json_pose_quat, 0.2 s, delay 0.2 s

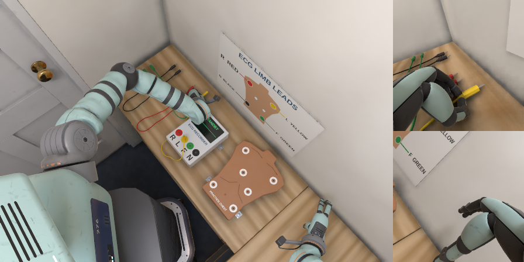R 661 -57 142, 32 28 -91, 68 60 42, 81, tips 13 -10 103, 18 89 104, 3 90 105. L 426 503 2, 43 23 -87, 46 -89 0, 0, tips 15 -29 91, 16 -46 92, 5 -37 62. Base. Camera 317 -25 1056, 5 34 -94, 97 -23 -3
{"right": {"position": [0.661, -0.057, 0.142], "rotation": [0.088, 0.403, 0.889, 0.197], "gripper": 0.081, "thumb": [0.013, -0.010, 0.103], "index": [0.018, 0.089, 0.104], "middle": [0.003, 0.090, 0.105]}, "left": {"position": [0.426, 0.503, 0.002], "rotation": [0.061, -0.940, -0.230, -0.243], "gripper": 0.000, "thumb": [0.015, -0.029, 0.091], "index": [0.016, -0.046, 0.092], "middle": [0.005, -0.037, 0.062]}, "base": [0.000, 0.000, 0.000]}

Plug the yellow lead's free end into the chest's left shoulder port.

{"left": {"position": [0.424, 0.502, 0.019], "rotation": [0.061, -0.941, -0.229, -0.244], "thumb": [0.015, -0.031, 0.089], "index": [0.017, -0.043, 0.089], "middle": [0.005, -0.037, 0.057]}}
